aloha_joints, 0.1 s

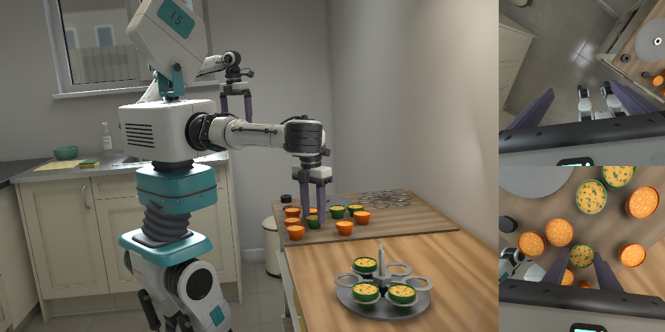R joints 62 92 -72 132 84 -82 45, 298 -373 905, 0 0 -100, -8 -100 0, 53. L joints 126 27 -99 91 -58 98 -116, 428 104 1166, 0 0 -100, 0 -100 0, 128. Torso joints 384. Base. Camera -697 -1199 1373, 65 73 -22, 73 -68 -8
[2.202, 0.465, -1.721, 1.588, -1.009, 1.702, -2.025, 1.00, 1.076, 1.604, -1.260, 2.303, 1.461, -1.425, 0.787, 0.41, 0.384, 0.000, 0.000, 0.000]

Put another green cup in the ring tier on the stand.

[2.202, 0.466, -1.721, 1.590, -1.009, 1.702, -2.024, 1.00, 1.095, 1.620, -1.236, 2.307, 1.494, -1.453, 0.772, 0.39, 0.384, 0.000, 0.000, 0.000]
